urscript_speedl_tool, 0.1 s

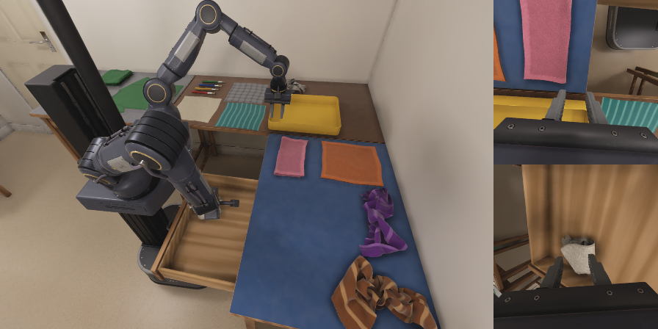R -161 773 526, -3 85 52, 5 52 -85, 42. L 109 622 906, 0 100 0, -98 -1 22, 33. Base. Camera 1589, -3 72 69, 100 5 0

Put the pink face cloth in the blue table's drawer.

speedl(in_tool([0.013, -0.012, -0.015, 0.00, 0.00, 0.00]), a=5) # right
rq_move(159) # right
speedl(in_tool([0.000, 0.000, 0.000, 0.00, 0.00, 0.00]), a=5) # left
rq_move(178) # left
set_base([0.000, 0.000, 0.00])
